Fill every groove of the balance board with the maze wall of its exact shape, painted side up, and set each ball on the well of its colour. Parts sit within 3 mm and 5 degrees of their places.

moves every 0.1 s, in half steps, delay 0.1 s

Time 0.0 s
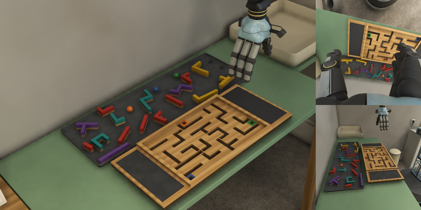C537 R566732603500600500434500425152t500408676i530590678m500590678r470590678e628599530

hold
Ri500503499r500503499
Ri500513494r500513494
Ri500520490r500520490
Ri500527483r500527483
Ri500521485r500521485
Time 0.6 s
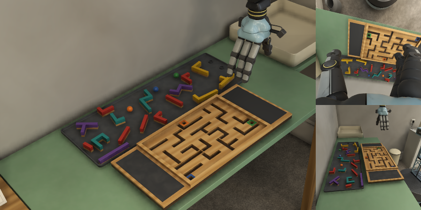C537 R566732603500600500434500425152t500408676i530606671m500590678r470606671e628599530

Ri500514489r500514489
Ri500507494r500507494
hold
hold
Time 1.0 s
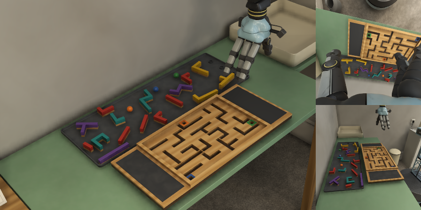C537 R566732603500600500434500425152t500407676i530624657m500590678r470624657e628599530

R500502500t500504500m500497500
R500506500t500507500m500493500
R500506500t500510500m500490500
Rt500510499m500490499
Rt500509499m500490499
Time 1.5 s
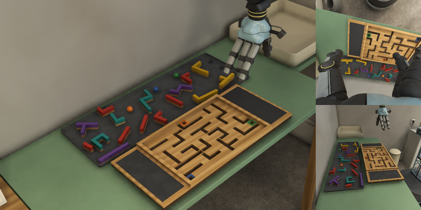C537 R566733603500600500434500425145t500414676i530624657m500583679r470624657e628599530

Rt500508500m500490500
Rt500507500m500490500
Rt500506500m500489500
Rt500507500m500489500 B501500501
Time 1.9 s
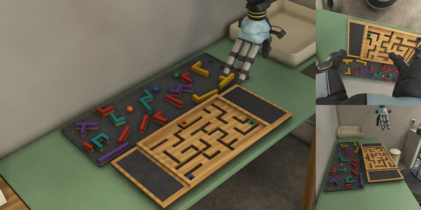C537 R566733603500600500434500425121t500425676i530624657m500570678r470624657e628599530

Rt500507500m500489500 B509500507
Rt500508499m500489500 B523500519
R494502501t500509500m500489500 B539501532
R493504500t500509500m500489500 B550502542
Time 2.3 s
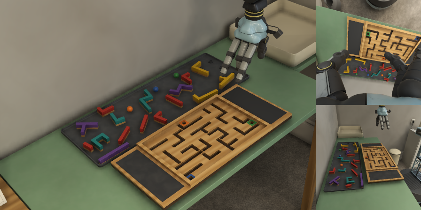C537 R561733604499600500436500423100t500432676i530624657m500556678r470624657e624599532

Rt500509500m500488500 B556502546
Rt500509500m500488500 B556502545
Rt500509500m500488500 B551502540
Rt500509500m500489500 B539501532
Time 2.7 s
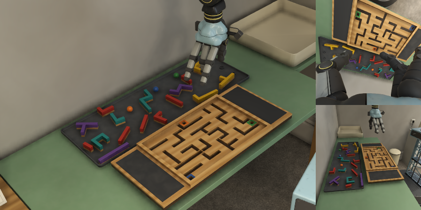C537 R526733604500600500446500416076t500442676i530624657m500542678r470624657e599599541

Rt500510500m500489500 B524501519
R506498500t500511500m500488500
R506498500t500511500m500489500
Rt500512500m500495500
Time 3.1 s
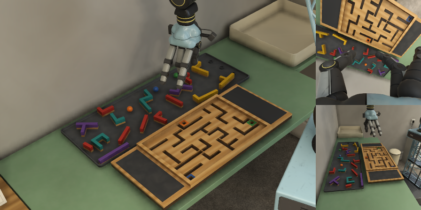C537 R509734603500600500451500413052t500453676i530624657m500529678r470624657e585599545

Rt500512500m500496500
R499500501t500512500
Rt500512500
Rt500503499m500495499
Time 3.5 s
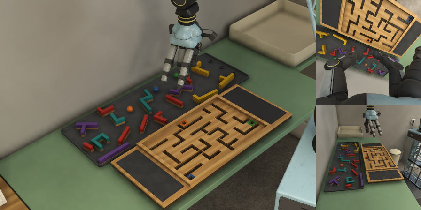C537 R510733603500600500451500413032t500467676i530624657m500522678r470624657e586599545

Rt500511496i500496504m500482493r500496504
Rt500503500i500501500m500501500r500501500
Rt500503501
Rt500500501i500501499m500504502r500501499
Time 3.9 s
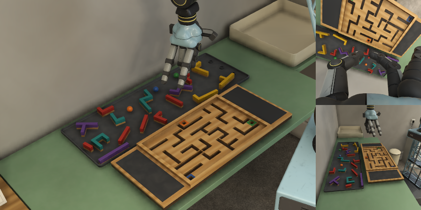C537 R510733603500600500451500413012t500476674i530624658m500511675r470624658e586599545

R490500499500506500500t500501500i500501499m500504501r500501499
R475500498500516500500t500501500
R449506495499530501500i500502498r500502498
R425516494497544503500
